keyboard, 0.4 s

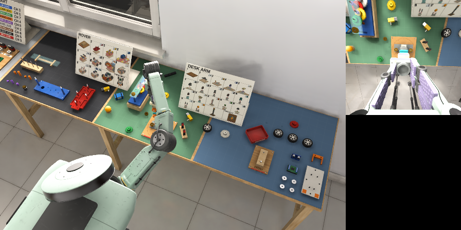R -137 1372 1066, 0 100 1, 92 0 -38, 31. Base. Camera 1669, -3 82 57, 100 3 0

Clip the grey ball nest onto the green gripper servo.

> z12
